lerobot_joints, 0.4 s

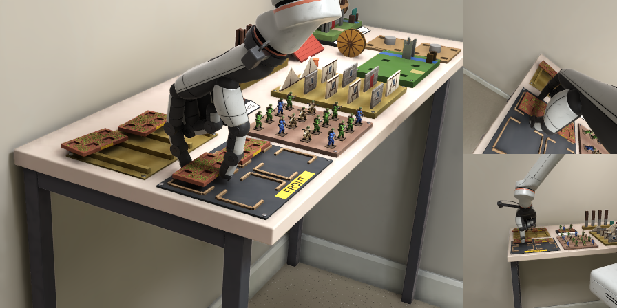R joints -28 30 102 -62 36 78, 673 235 28, -1 0 -100, 96 -29 -1, 31, tips 21 31 177, 22 102 178, 9 64 89, -14 60 80, -31 60 72. Torso joints 464. Camera 427 1264 501, 18 -90 -40, -98 -22 5
{"j1.pos": -27.6, "j2.pos": 30.3, "j3.pos": 101.9, "j4.pos": -62.2, "j5.pos": 36.5, "j6.pos": 77.7, "grip.pos": 23, "thumb_x.pos": 21.3, "thumb_y.pos": 31.2, "thumb_z.pos": 176.8, "index_x.pos": 21.5, "index_y.pos": 102.2, "index_z.pos": 177.9, "middle_x.pos": 9.0, "middle_y.pos": 64.3, "middle_z.pos": 88.9, "ring_x.pos": -14.1, "ring_y.pos": 60.0, "ring_z.pos": 79.6, "little_x.pos": -31.2, "little_y.pos": 59.7, "little_z.pos": 72.4, "t1.pos": 464.3}

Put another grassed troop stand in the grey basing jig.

{"j1.pos": -27.6, "j2.pos": 30.9, "j3.pos": 101.6, "j4.pos": -62.6, "j5.pos": 36.3, "j6.pos": 78.1, "grip.pos": 11, "thumb_x.pos": 22.3, "thumb_y.pos": 39.5, "thumb_z.pos": 175.5, "index_x.pos": 22.4, "index_y.pos": 94.2, "index_z.pos": 176.7, "middle_x.pos": 9.0, "middle_y.pos": 64.3, "middle_z.pos": 88.8, "ring_x.pos": -14.3, "ring_y.pos": 60.3, "ring_z.pos": 79.1, "little_x.pos": -30.7, "little_y.pos": 59.7, "little_z.pos": 72.4, "t1.pos": 464.4}
